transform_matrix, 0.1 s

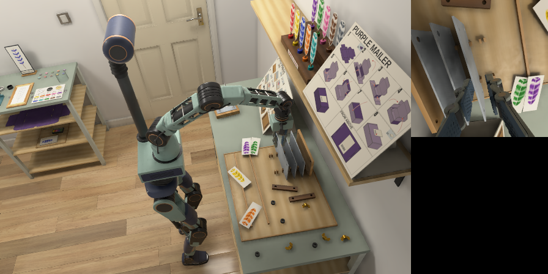R 585 -40 174, 0 2 -100, -100 2 0, 24. Base. Camera 222 -1045 1399, 0 68 -73, 98 -14 -12
matrix: -0.020 -1.000 0.000 0.585 -1.000 0.020 0.019 -0.040 -0.019 0.001 -1.000 0.174; gripper: 0.024
base: 0.000 0.000 0.000

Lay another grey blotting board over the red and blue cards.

matrix: -0.022 -1.000 0.004 0.596 -1.000 0.022 0.000 -0.076 0.000 -0.004 -1.000 0.176
